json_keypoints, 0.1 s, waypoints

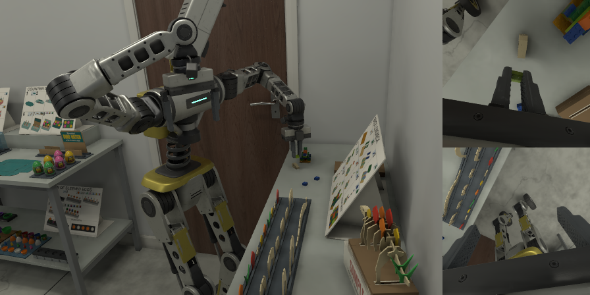R 340 -259 418, 0 0 -100, -41 -91 0, 110. L 254 401 74, 0 0 -100, 64 77 0, 15. Base. Camera 950 -854 651, -62 70 -34, 77 63 -10
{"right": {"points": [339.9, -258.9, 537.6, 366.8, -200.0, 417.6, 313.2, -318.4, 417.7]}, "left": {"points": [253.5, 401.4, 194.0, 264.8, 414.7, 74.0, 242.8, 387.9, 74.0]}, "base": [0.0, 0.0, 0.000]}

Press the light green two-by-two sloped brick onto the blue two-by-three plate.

{"right": {"points": [340.1, -258.7, 537.8, 367.1, -199.8, 417.7, 313.6, -318.3, 417.9]}, "left": {"points": [248.1, 449.9, 203.0, 256.6, 455.6, 83.0, 240.3, 443.9, 83.0]}, "base": [0.0, -0.1, 0.000]}
